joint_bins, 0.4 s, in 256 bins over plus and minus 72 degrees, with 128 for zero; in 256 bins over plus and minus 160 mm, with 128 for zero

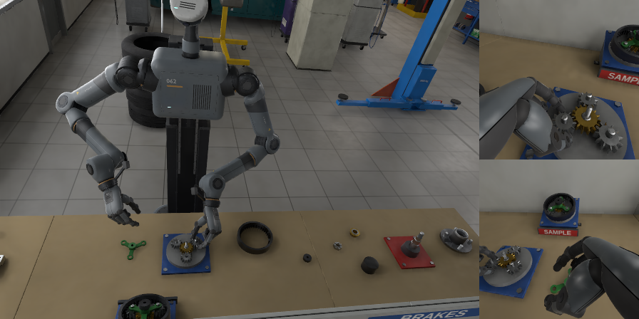R joints -8 59 -27 126 39 -36 64, 471 -176 109, -1 62 -79, 99 -8 -8, 25, tips 17 18 123, 26 75 125, 6 43 75, -13 40 67. L joints 8 31 -53 103 -18 -55 121, 523 49 38, 30 -54 -79, -81 -58 8, 19, tips 17 -22 123, 26 -70 125, 6 -45 64, -14 -43 57. Torso joints 732. Base. Camera 1276 1 1034, -77 16 -62, 10 99 13

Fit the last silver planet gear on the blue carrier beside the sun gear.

141 111 111 128 111 114 129 43 128 130 128 128 125 128 128 128 128 128 128 128 129 130 128 133 130 125 128 61 127 133 128 128 122 128 128 128 128 128 128 128 129 128 128 128
